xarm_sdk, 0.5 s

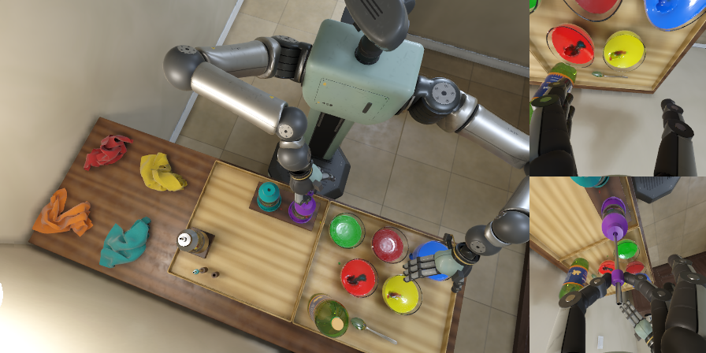R 438 -16 378, 9 35 -93, -94 35 4, 10, tips 0 -15 144, 23 78 145, 0 13 146, -23 78 145. L 552 422 283, 50 1 -87, -1 100 0, 126, tips 0 75 145, 23 -74 147, 0 -74 146, -23 -74 147. Base. Camera 652 -81 1232, -25 -10 -96, -33 94 -1
right.set_servo_cartesian([437.7, -16.3, 378.4, 177.8, 21.0, -111.0])
right.set_gripper_position(70)
right.move_thumb(0.0, -14.8, 144.3)
right.move_index(23.0, 77.9, 144.8)
right.move_middle(0.0, 13.3, 146.0)
right.move_ring(-23.0, 78.1, 145.2)
left.set_servo_cartesian([551.9, 421.9, 282.9, 179.8, 30.0, -179.7])
left.set_gripper_position(850)
left.move_thumb(0.0, 75.5, 144.9)
left.move_index(23.0, -74.0, 146.8)
left.move_middle(0.0, -73.8, 146.5)
left.move_ring(-23.0, -74.3, 146.8)
base.move(0.0, 0.0, 0.0)

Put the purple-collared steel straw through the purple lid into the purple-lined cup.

right.set_servo_cartesian([437.9, -16.6, 353.4, 177.8, 20.9, -111.0])
right.set_gripper_position(0)
right.move_thumb(0.0, -0.6, 137.5)
right.move_index(23.0, 78.3, 145.1)
right.move_middle(0.0, -9.3, 135.0)
right.move_ring(-23.0, 78.0, 145.3)
left.set_servo_cartesian([551.8, 421.9, 283.0, 179.8, 30.1, -179.7])
left.set_gripper_position(846)
left.move_thumb(0.0, 75.0, 145.2)
left.move_index(23.0, -73.9, 146.9)
left.move_ring(-23.0, -73.5, 147.1)
base.move(0.2, 0.0, 0.0)
